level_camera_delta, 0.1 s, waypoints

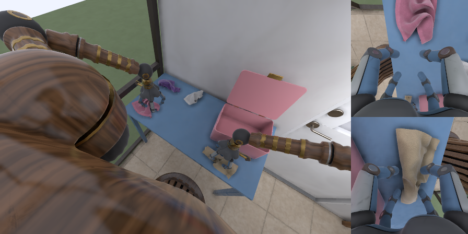R 302 856 215, -8 99 -10, -98 -9 -17, 84, tips 0 -52 179, 52 0 179, 0 52 179, -52 0 179. L -160 715 549, 0 100 0, -18 0 98, 80, tips 0 50 179, 49 0 179, 0 -50 178, -50 0 179. Base. Head 35 58. Camera 1684, 0 85 53, 100 0 0

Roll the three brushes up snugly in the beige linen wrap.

R501499500501500498501t500500500i500500500m500501500r500500500 L500500500500500500501t500500500i500500500m500500500r500500500 B501500500 E499500
